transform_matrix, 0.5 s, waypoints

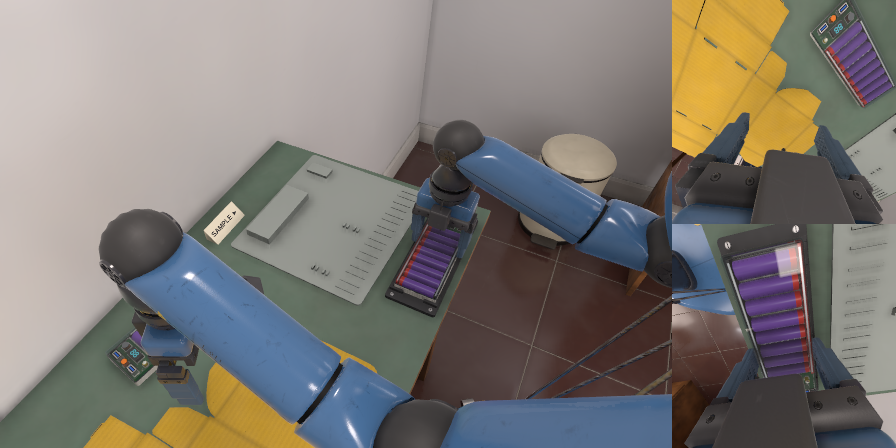R 329 -288 36, 0 0 -100, 99 -13 0, 77. L 571 110 148, 0 0 -100, 33 -94 0, 94. Camera 286 310 717, 26 -62 -74, -93 -35 -3
right matrix: 0.133 0.991 0.000 0.329 0.991 -0.133 -0.002 -0.288 -0.002 0.000 -1.000 0.036; gripper: 0.077
left matrix: 0.943 0.332 -0.002 0.571 0.332 -0.943 0.004 0.110 0.000 -0.005 -1.000 0.148; gripper: 0.094

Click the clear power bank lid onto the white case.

right matrix: 0.133 0.991 -0.001 0.329 0.991 -0.133 -0.002 -0.288 -0.002 -0.001 -1.000 0.026; gripper: 0.069
